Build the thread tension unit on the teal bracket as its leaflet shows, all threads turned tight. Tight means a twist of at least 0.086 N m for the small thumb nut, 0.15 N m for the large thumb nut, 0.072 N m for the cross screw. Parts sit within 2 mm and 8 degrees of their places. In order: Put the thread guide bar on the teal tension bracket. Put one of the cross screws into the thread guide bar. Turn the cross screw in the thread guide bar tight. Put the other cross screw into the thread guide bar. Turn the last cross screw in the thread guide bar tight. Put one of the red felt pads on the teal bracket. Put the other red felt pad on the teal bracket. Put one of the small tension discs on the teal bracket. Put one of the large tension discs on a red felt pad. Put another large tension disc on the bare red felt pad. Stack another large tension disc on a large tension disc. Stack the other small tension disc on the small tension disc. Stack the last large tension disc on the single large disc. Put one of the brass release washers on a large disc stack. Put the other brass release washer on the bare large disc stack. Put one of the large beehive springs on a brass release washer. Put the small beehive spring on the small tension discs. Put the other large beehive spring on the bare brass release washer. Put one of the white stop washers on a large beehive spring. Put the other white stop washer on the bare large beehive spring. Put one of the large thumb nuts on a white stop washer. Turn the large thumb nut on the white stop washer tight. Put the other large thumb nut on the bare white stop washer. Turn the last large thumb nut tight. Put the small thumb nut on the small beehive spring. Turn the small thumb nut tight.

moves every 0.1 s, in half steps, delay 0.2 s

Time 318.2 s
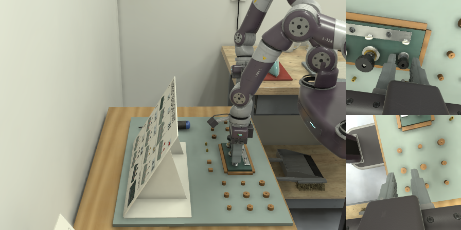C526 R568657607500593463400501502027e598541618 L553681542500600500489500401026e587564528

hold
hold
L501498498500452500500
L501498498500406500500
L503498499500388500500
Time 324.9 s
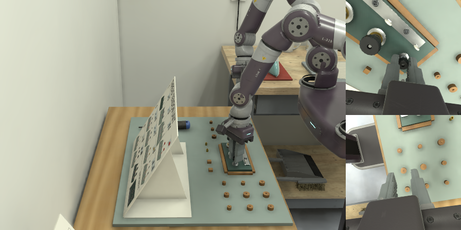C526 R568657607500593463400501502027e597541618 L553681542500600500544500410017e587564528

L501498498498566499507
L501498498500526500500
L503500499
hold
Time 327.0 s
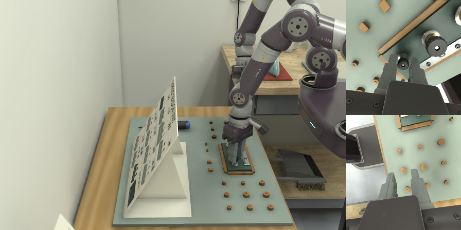C526 R568657607500593463400501502027e597541618 L553681542500600500569500572024e586564528

L501498498502386501500
L501498498502388501500
L503498499502388501500
L503498499502388501500
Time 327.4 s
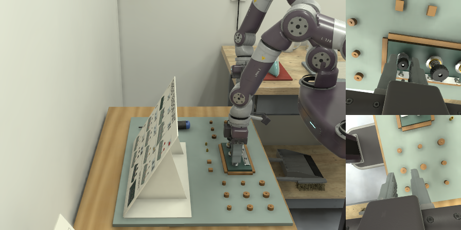C526 R568657608500593463400501502027e597541618 L553681542500600500493500600024e586564529

L503498499503386499500
L501500498503386499500
L501500498500388500500
L500498500500388500500
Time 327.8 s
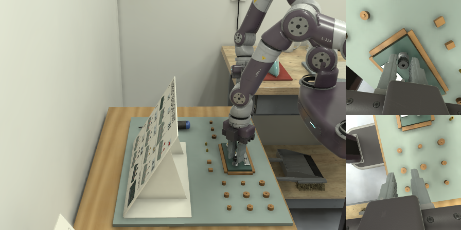C526 R568657608500593463400501502027e597541618 L553681542500600500421500561024e587563528

L502498501502396501500
L501498498502434501500
L501498498500476500500
hold
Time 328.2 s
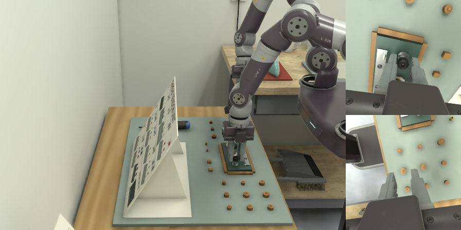C526 R568657608500593463400501502027e597541618 L553681542500600500401500489024e586564529

L503498499500500500485
hold
hold
hold
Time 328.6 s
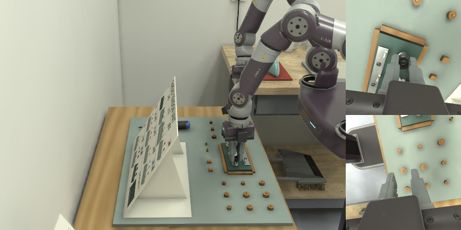C526 R568657608500593463400501502027e597541618 L553681542500600500401500484017e586563528

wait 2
L501498498499546502500
L501498498499592502500
L501498498500610500500e507504497
Re492498502 L501498498500610500500
L501498498500610500500e503502499
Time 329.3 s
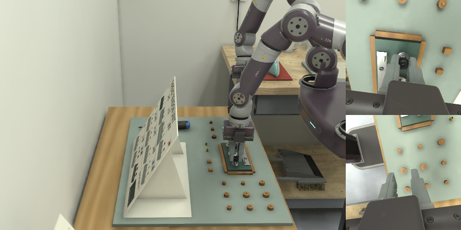C526 R568657608500593463400501502027e597541618 L553681542500600500401500517017e586563529

Re491496504 L501498498497610501500
L501498498499610502500
L501498498500610500500
L501498498498610499500
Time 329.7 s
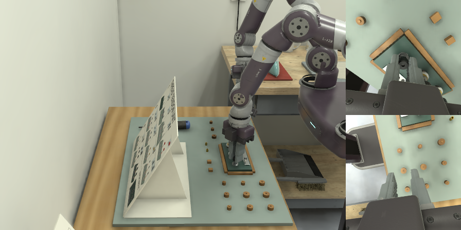C526 R569657607500593463400501502027e597541618 L553681542500600500445500583017e587564528

L501498498497610501500
L501498498499610502500
L501498498500610500500e506504499
L500498500498612499500
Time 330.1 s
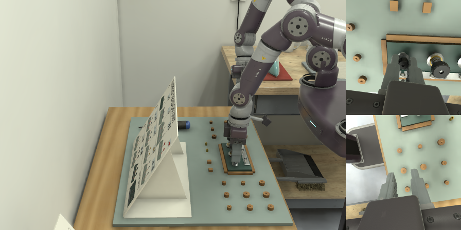C526 R568657607500593463400501502027e597541618 L553681542500600500533500594017e586563528

L501498498497610501500
L500498500499610502500
L500498500499610502500
L500498500499610502500
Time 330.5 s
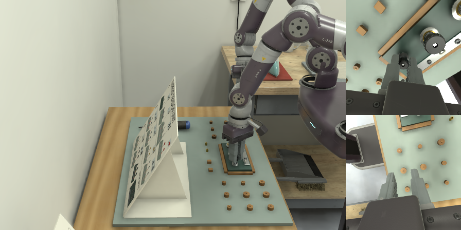C526 R568657607500593463400501502027e598541618 L553681542500600500587500549017e587564528

L503498499500610500500
L501498498500596500500
L501498498499580502500
L501498498499562502500
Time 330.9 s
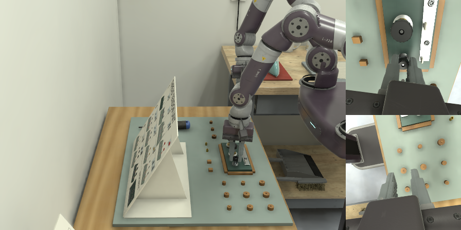C526 R568657607500593463400501502027e597541618 L553681542500600500596500471017e587564528

L503498499500546500500
L503498499500524500500
hold
hold
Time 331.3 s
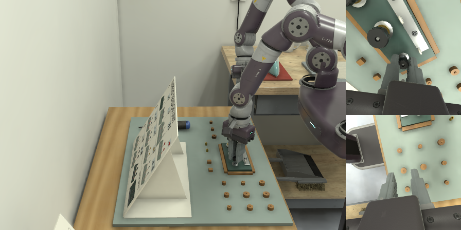C526 R568657607500593463400501502027e597541618 L553681542500600500571500430017e587564528

L501498498500518500500
L501498498500532500500
L503498499500526500500
hold
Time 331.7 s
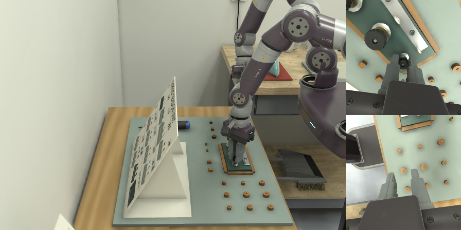C526 R568657607500593463400501502027e597541618 L553681542500600500566500425017e587564528

hold
L503500499500518500500
L503500499500532500500
L501498498500524500500
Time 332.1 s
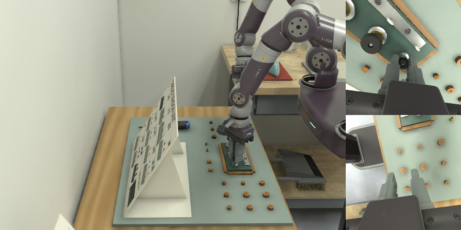C526 R568657607500593463400501502027e597541618 L553681542500600500557500418017e587564528

L501498498
hold
hold
L501498498500524500500
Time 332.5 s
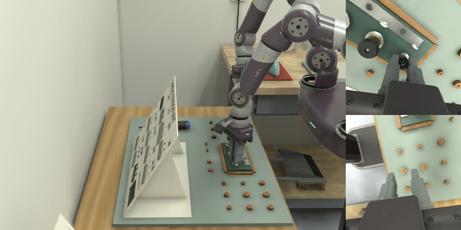C526 R568657608500593463400501502027e597541618 L553681542500600500544500410017e587564528

L501498498500544500500
L501498498500534500500
hold
hold
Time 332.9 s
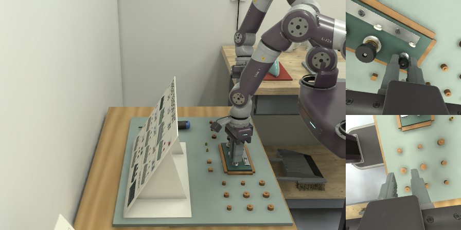C526 R568657607500593463400501502027e597541618 L553681542500600500526500403017e587564528

L503500499502524501500
L503500499500544500500
L503498499500532500500
hold
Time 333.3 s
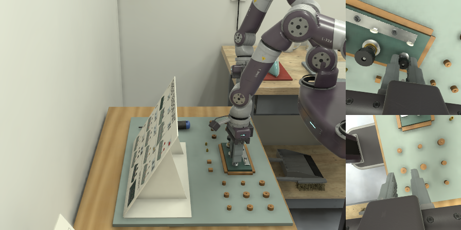C526 R569657607500593463400501502027e597541618 L553681542500600500512500401017e587564528

hold
L501498498500500500510
L501498498500500500507
hold
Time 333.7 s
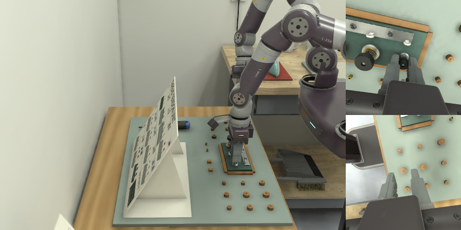C526 R568657607500593463400501502027e597541618 L553681542500600500503500400018e587564528

hold
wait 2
L503492499
L503484499500498500526
L507474493499492502500
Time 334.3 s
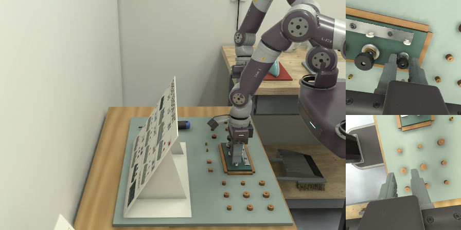C526 R568657607500593463400501502027e597541618 L553681542500600500503500400024e587564528

L509468485499478502500
L515474476500446500500
L518482471503418499500
L522486464503404499500
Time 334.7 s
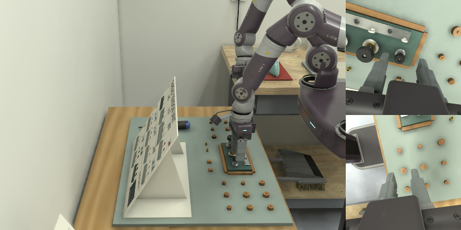C526 R569657608500593463400501502027e597541618 L554675540499600500516500401050e590560527

L524488461500402500500
L525488459498400499500
L524486461500400500500
L524486461500400500500
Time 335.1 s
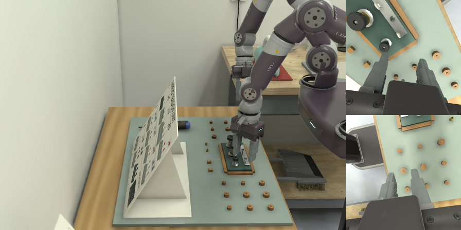C526 R568657607500593463400501502027e597541618 L559673532499600500576501435050e593556522

L525486459500402500500
L525486459501402498500
L525486459501400498500
L524488461500400500500
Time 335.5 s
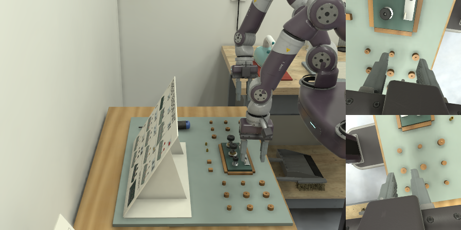C526 R568657607500593463400501502027e597541618 L564670524499600500600501503050e598553517

L524488461498402499500
L524486461500402500500
L524486461500402500500
L525488464500406500500e506482483
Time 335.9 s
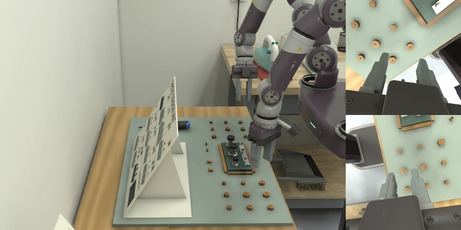C526 R568657607500593463400501502027e597541618 L569667515500600500571500570050e602550513

L523488467501416498500
L516490474500438500500
L510494483498458499500
L505496491498480499500
